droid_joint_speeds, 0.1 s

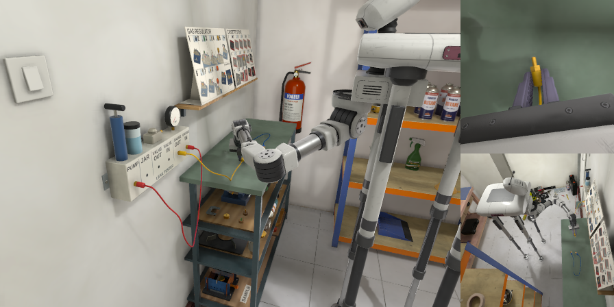R joints -60 74 93 118 -84 -66 20, 691 -116 823, 12 -49 -86, -97 -24 0, 15. Torso joints 616. Base. Camera 212 1122 1392, 37 -85 -38, -91 -41 1

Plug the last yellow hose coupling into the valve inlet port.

[-0.43, 0.14, -0.25, 0.31, -0.08, -0.15, -0.44, 1.00, 0.000, 0.000, 0.000, 0.00]
